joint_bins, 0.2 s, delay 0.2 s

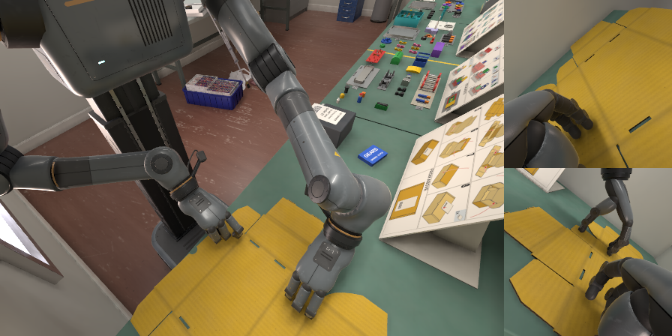R joints -15 29 -56 114 -39 -59 71, 367 -69 809, 16 1 -99, 99 1 16, 34, tips 17 12 112, 27 81 113, 6 44 75, -13 40 67. L joints 43 9 -39 59 65 -64 -58, 589 -35 819, 0 -1 -100, -4 100 -1, 73, tips 17 -2 124, 28 -91 125, 6 -91 124, -17 -91 121. Torso joints 738. Base. Camera 636 -210 1347, -49 47 -73, 74 67 -6

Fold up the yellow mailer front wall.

124 129 128 125 106 137 142 101 129 129 128 128 128 128 128 128 128 128 128 128 128 128 128 129 128 128 129 152 128 130 128 128 127 128 128 128 128 128 128 128 128 128 128 128
